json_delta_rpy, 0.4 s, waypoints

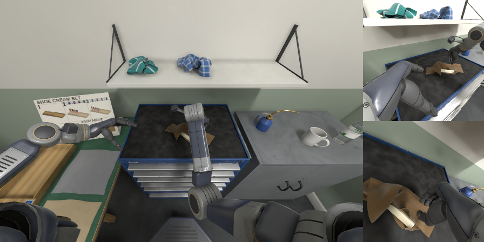R 553 -75 1035, -2 5 -100, 88 -47 -4, 20, tips 15 30 124, 21 65 126, 4 65 126, -13 66 121, -28 68 109. L 430 234 1132, -4 -65 -75, -95 25 -17, 96, tips 15 13 123, 21 -104 125, 4 -107 126, -13 -107 121, -28 -105 102. Base. Head 0 46. Camera 114 2 1549, 70 0 -72, 0 -100 0

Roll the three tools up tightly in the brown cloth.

{"right": {"position": {"x": 8.5, "y": 25.5, "z": -33.1}, "rotation": {"roll": -1.5, "pitch": 1.7, "yaw": -6.4}, "grip": 0.23, "thumb": {"thumb_x": -0.3, "thumb_y": -1.8, "thumb_z": 0.1}, "index": {"index_x": 0.0, "index_y": 0.8, "index_z": -0.6}, "middle": {"middle_x": 0.0, "middle_y": 0.9, "middle_z": -0.6}, "ring": {"ring_x": 0.0, "ring_y": -0.1, "ring_z": 0.0}, "little": {"little_x": 0.1, "little_y": -0.2, "little_z": 0.0}}, "left": {"position": {"x": 0.5, "y": 0.6, "z": -0.3}, "thumb": {"thumb_x": -0.2, "thumb_y": 0.1, "thumb_z": 0.0}, "index": {"index_x": 0.1, "index_y": -1.9, "index_z": -0.2}, "middle": {"middle_x": -0.1, "middle_y": 0.2, "middle_z": 0.0}, "ring": {"ring_x": 0.3, "ring_y": -0.3, "ring_z": 0.6}, "little": {"little_x": 0.1, "little_y": 0.0, "little_z": 0.1}}, "base": {"forward": -0.1, "left": 0.0, "turn_left": 0.0}}
